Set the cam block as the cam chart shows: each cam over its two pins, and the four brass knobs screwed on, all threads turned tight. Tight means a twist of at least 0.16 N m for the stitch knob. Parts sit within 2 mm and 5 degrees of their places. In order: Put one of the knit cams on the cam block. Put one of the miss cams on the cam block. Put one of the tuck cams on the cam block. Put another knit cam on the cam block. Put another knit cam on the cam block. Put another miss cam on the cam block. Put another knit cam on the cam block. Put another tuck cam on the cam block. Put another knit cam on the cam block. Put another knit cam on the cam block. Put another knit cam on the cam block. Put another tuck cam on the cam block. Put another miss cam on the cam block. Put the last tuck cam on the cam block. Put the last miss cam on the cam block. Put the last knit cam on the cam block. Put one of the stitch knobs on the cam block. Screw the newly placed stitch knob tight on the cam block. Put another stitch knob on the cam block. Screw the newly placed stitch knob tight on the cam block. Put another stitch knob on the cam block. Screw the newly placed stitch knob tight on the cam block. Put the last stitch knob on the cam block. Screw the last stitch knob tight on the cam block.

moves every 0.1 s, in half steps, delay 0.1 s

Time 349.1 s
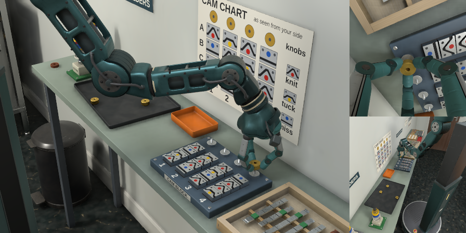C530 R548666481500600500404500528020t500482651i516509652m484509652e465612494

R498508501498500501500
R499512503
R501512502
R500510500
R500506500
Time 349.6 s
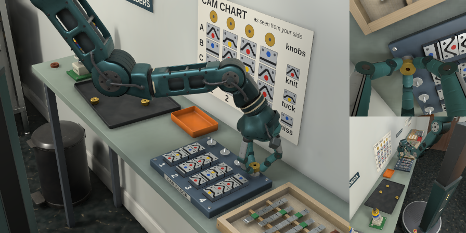C530 R548669482500600499404500528020t500482651i516509652m484509652e465612495

R500504500
R498502501i481488488m518489489
hold
Ri481488488m518489489
R498502501500504500500i482488488m518489489
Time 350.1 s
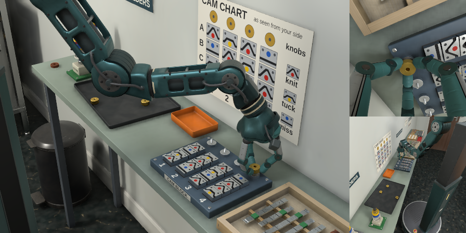C530 R548669482500600500404500528020t500482651i516509652m484509652e465612495

R500500500500524500500i482488489
R499498498502548499500i483488490m517489490
R498500501502576495500i483489490m517489490
R498500501501600493500t500513494i483489490m517489490
R498500501502610490500i483489490m517489490
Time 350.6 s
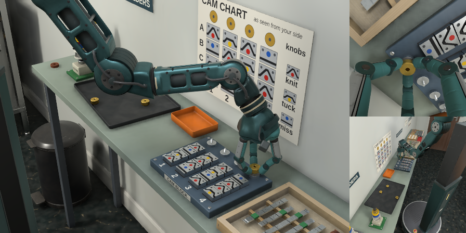C530 R548669482503600500432502573020t500482651i516509652m484509652e468611498

R498500501503612488500i484489490m517489490
R498500501507612486500i484489490m517489490
R498500501510612484500i484489491m517489490
R498500501513612485500i484489491m517489490
R498500501515610486500i485489491m517488489
